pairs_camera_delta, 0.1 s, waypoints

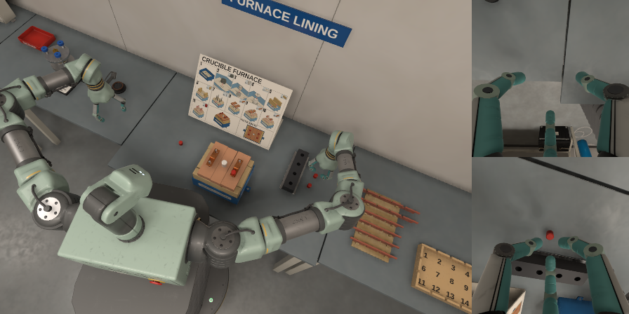R 356 57 1230, -6 46 89, -65 66 -39, 30, tips 0 -23 146, 20 11 147, -20 12 146. L -519 -197 1200, -6 45 89, 99 -7 10, 90, tips 0 54 147, 46 -27 147, -46 -27 147. Base. Camera 1953, 6 -45 -89

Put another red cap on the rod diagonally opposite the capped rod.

R: position x=-1 y=+5 z=+11 rotation rx=+0.2 ry=+0.2 rz=-0.1 grip=+1 thumb thumb_x=+0 thumb_y=+1 thumb_z=+0 index index_x=+0 index_y=+0 index_z=+0 middle middle_x=-1 middle_y=+0 middle_z=+1 | L: position x=+0 y=+0 z=+0 rotation rx=-0.1 ry=-0.1 rz=+0.1 grip=+1 thumb thumb_x=+0 thumb_y=+1 thumb_z=+0 index index_x=+0 index_y=+0 index_z=+0 middle middle_x=+0 middle_y=+0 middle_z=+0 | base forward=+0 left=+0 turn_left=+0.1
